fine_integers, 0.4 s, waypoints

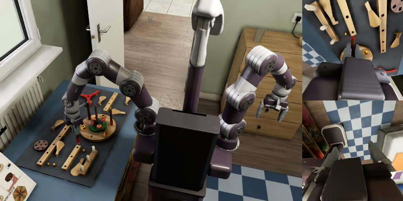R 233 -376 310, 0 0 -100, 0 -100 0, 94. L 33 580 151, 0 1 -100, 57 82 0, 13. Base. Camera -796 49 1166, 75 13 -65, 21 -98 5
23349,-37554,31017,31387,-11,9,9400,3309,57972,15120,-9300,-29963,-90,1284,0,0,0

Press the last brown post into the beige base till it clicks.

23426,-37537,31005,31393,-8,1,9400,9268,55006,15359,-10605,-29543,21,0,-24,2,1
